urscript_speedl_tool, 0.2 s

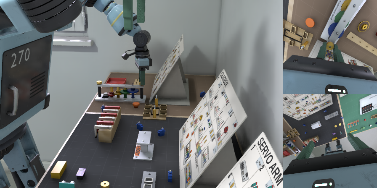R -16 122 857, 0 100 0, -24 0 -97, 110. L 4 503 1523, 0 100 0, -19 0 98, 23. Base. Camera 600, 0 35 94, 100 0 0

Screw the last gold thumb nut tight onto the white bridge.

speedl(in_tool([0.000, 0.000, 0.000, 0.00, 0.00, 0.00]), a=5) # right
rq_move(0) # right
speedl(in_tool([0.000, 0.000, 0.000, -0.03, 0.02, 0.18]), a=5) # left
rq_move(224) # left
set_base([0.000, 0.000, 0.00])
